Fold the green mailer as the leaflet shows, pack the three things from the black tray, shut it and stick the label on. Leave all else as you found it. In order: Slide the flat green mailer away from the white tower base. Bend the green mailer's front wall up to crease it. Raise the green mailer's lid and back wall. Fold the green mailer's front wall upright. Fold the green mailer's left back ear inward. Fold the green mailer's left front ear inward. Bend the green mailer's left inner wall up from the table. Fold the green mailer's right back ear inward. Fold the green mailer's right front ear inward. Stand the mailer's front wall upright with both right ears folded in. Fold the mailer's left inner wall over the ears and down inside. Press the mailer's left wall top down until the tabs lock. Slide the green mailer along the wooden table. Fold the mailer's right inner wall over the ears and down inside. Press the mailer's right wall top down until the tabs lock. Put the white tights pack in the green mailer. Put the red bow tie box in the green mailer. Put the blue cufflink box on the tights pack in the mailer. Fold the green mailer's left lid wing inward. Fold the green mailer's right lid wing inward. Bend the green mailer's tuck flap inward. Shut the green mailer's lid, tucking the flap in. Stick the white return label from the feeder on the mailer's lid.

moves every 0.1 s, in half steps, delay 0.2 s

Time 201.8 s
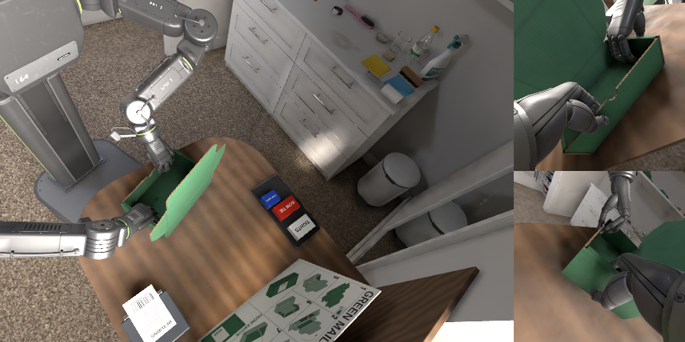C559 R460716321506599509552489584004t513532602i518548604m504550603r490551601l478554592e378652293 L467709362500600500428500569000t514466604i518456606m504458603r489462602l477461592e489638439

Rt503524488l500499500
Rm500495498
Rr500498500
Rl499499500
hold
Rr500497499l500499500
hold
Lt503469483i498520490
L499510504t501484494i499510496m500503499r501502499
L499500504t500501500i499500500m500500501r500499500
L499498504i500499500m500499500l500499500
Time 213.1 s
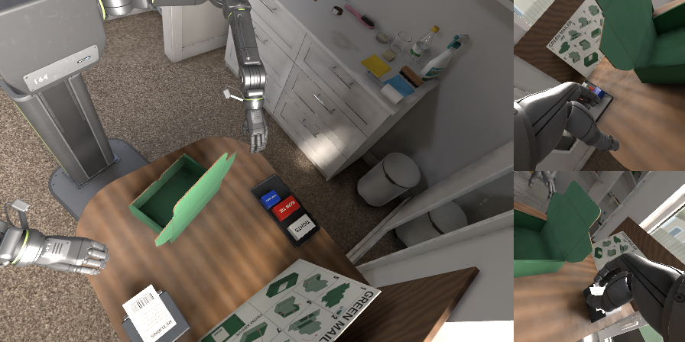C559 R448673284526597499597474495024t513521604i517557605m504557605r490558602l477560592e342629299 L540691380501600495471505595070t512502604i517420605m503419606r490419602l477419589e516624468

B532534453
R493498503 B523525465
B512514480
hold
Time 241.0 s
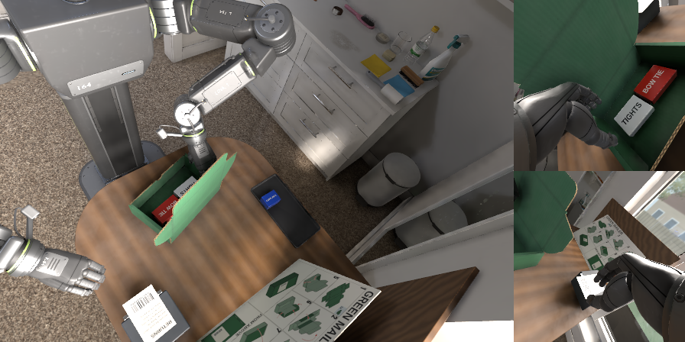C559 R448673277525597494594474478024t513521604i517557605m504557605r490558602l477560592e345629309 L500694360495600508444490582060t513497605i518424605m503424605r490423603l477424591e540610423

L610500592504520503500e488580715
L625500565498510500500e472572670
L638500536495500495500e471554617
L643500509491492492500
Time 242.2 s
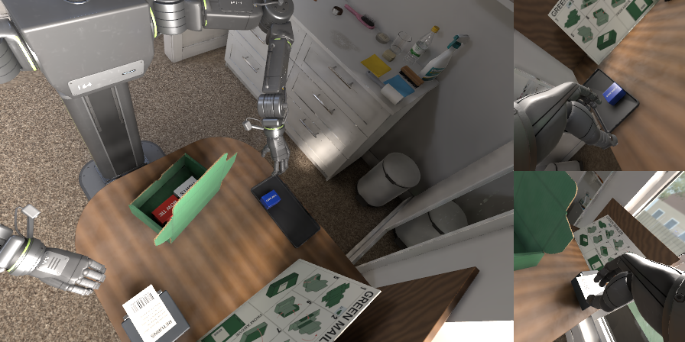C559 R448673277525597494594474478024t513521604i517557605m504557605r490558602l477560592e345629309 L556696364499600502446498584060t513497605i518424605m503424605r490423603l477424591e543625452

L494510418
L493504460
hold
hold
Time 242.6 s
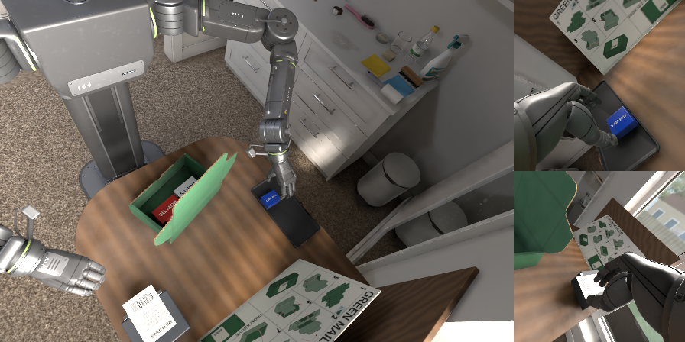C559 R448673277525597494594474478024t513521604i517557605m504557605r490558602l477560592e345629309 L558698347503600497442504581060t513497605i518424605m503424605r490423603l477424591e544627437

hold
hold
hold
L498498500
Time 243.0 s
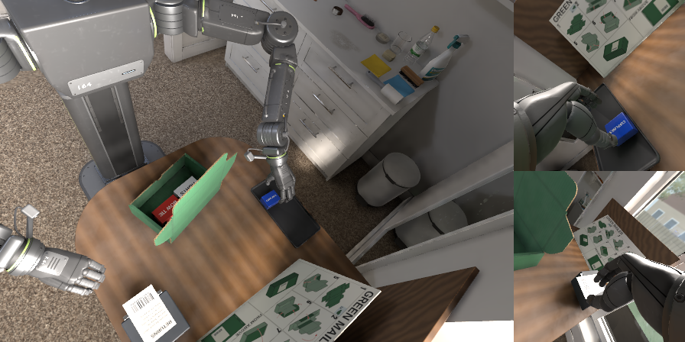C559 R448673277525597494594474478024t513521604i517557605m504557605r490558602l477560592e345629309 L558699346503600496442505581060t513497605i518424605m503424605r490423603l477424591e544627437

hold
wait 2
L498522500500498500500
L498542500
L500560500
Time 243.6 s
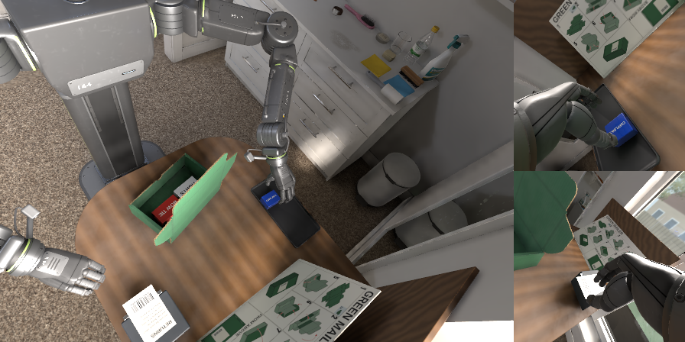C559 R448673277525597494594474478024t513521604i517557605m504557605r490558602l477560592e345629309 L558699345503600496442505581060t513497605i518424605m503424605r490423603l477424591e544627436

L500562502498498500500
L500556502
L498546502
L498540502e497518481
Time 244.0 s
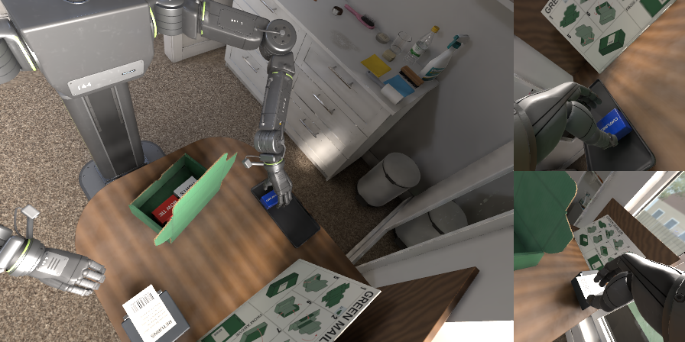C559 R448673277525597494594474478024t513521604i517557605m504557605r490558602l477560592e345629309 L558709345503600496441505580060t513497605i518424605m503424605r490423603l477424591e543632434

L498536502500500500500
L498526502
hold
hold
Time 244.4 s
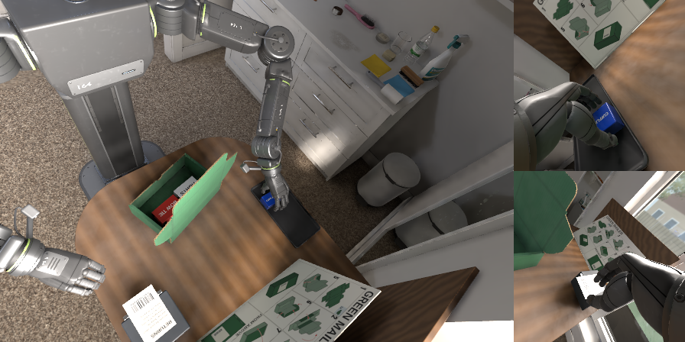C559 R448673277525597494594474478024t513521604i517557605m504557605r490558602l477560592e345629309 L558715345503600496440505580060t513497605i518424605m503424605r490423603l477424591e543635432

Lt500499500i500502500m500503500r500502500l500503500
Lt500493500i500508500m500508500r500507500l500508500
Lt500490500i500511500m500512500r500511500l500511500
Lt500490500i500511500m500512500r500511500
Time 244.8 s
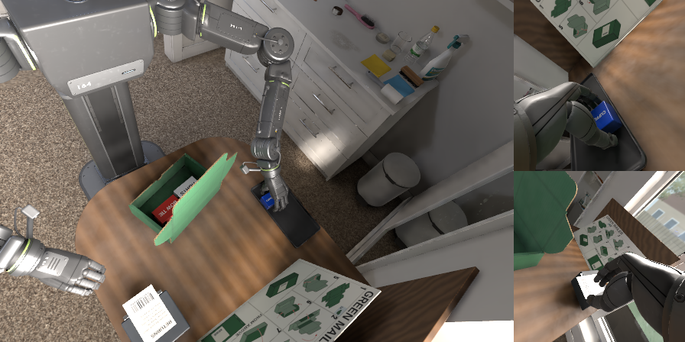C559 R448673277525597494594474478024t513521604i517557605m504557605r490558602l477560592e345629309 L558715345503600496440505580055t513495605i518427606m503428605r490426603l478428593e543635432

Lt500491500i500505500m500505500r500505500l499501499
Lt500501500i500501500m500500499r500506500l499503500
Lt500497499i500502499m500501499r500506500
Lt500492498i500505499m500503499l500504500
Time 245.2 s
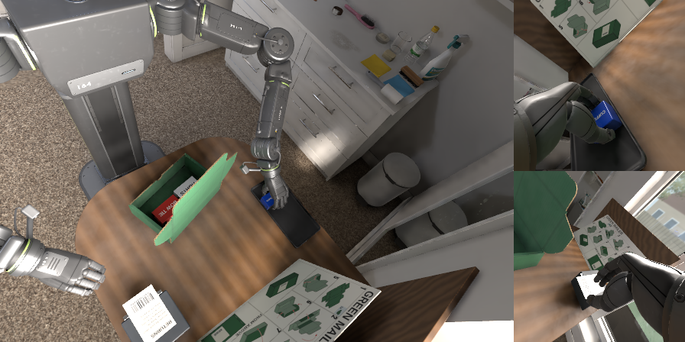C559 R448673277525597494594474478024t513521604i517557605m504557605r490558602l477560592e345629309 L558715345503600496440505580040t513488605i518435606m503436605r490436603l477436592e543635432

Lt500488498i500506499r500503499
Lr500503499
Lt500487498i500507499m500504499
Lr500502499
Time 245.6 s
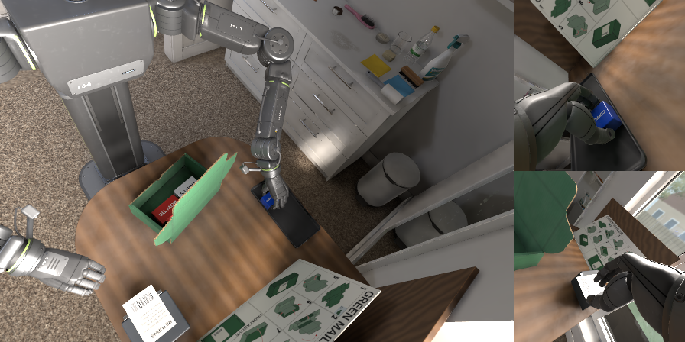C559 R448673277525597494594474478024t513521604i517557605m504557605r490558602l477560592e345629309 L558715345503600496440505580038t514488604i518437605m503437605r490439602l476439592e543635432

hold
Lt499488498m500503500
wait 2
L500492502
L500464502
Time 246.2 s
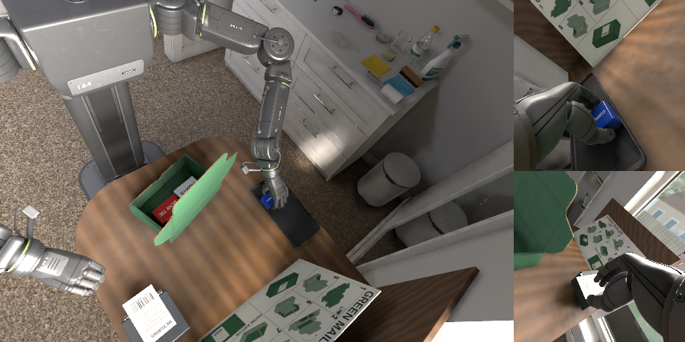C559 R448673277525597494594474478024t513521604i517557605m504557605r490558602l477560592e345629309 L558715345503600496440505580037t514488604i518437605m503438605r490439602l476439592e543635432

L500432502
L500404502
L499398504
L497422504
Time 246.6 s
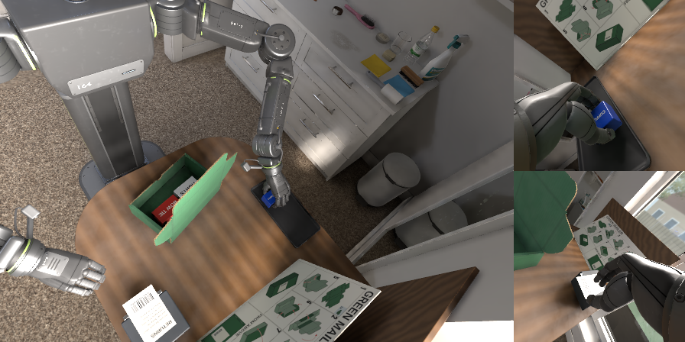C559 R448673277525597494594474478024t513521604i517557605m504557605r490558602l477560592e345629309 L558707345504600496440506580037t514488604i518437605m503438605r490439602l476439592e543631434

hold
hold
hold
hold
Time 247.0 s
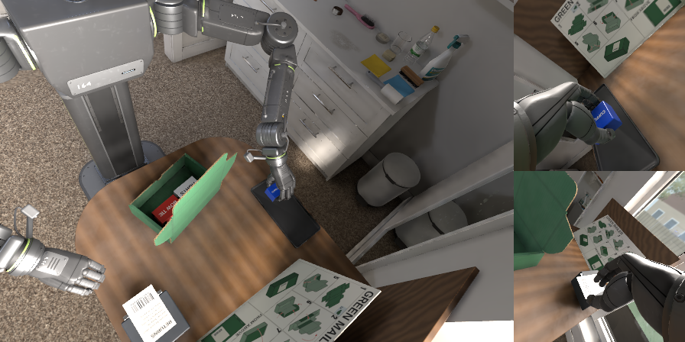C559 R448673277525597494594474478024t513521604i517557605m504557605r490558602l477560592e345629309 L558698345503600496441505580037t514488604i518437605m503438605r490439602l476439592e544627437

hold
Lt498488498m500504499r500501500
L499498508
Re503500496 L501492543504504503500e500488535
L501488586505508505500e497486577
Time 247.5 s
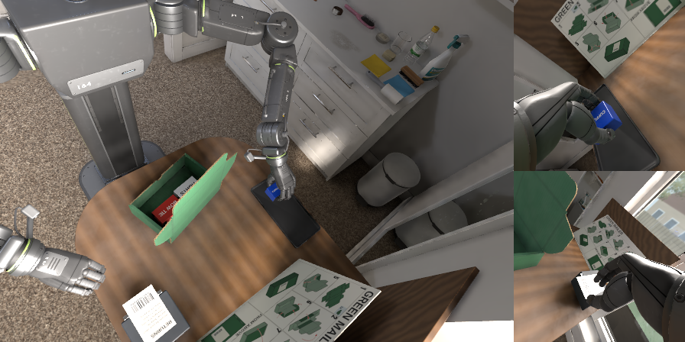C559 R448673277525597494594474478024t513521604i517557605m504557605r490558602l477560592e345629309 L558698345503600496440505580037t513488604i518438605m503438605r489438602l476439592e544627437

L490484616509512506500e491486608
L471484629509512508500e483492619
L444484620511512508500
L420488606511512508500
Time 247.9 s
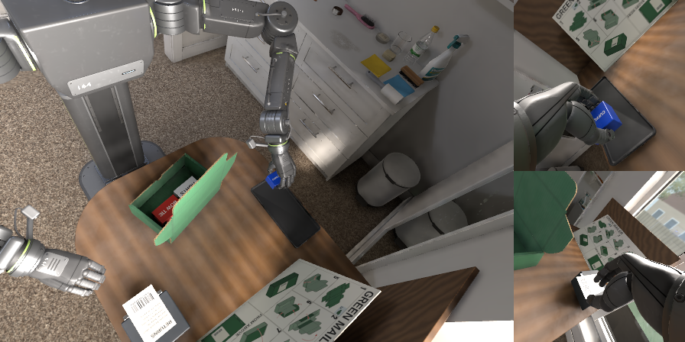C559 R448673277525597494594474478024t513521604i517557605m504557605r490558602l477560592e345629309 L557696360501600499444501583037t513488604i518438605m503438605r489438602l476439592e543625451

L396492583513514508500
L381494566513514506500
L370496548515516507500
L365498531515514507500
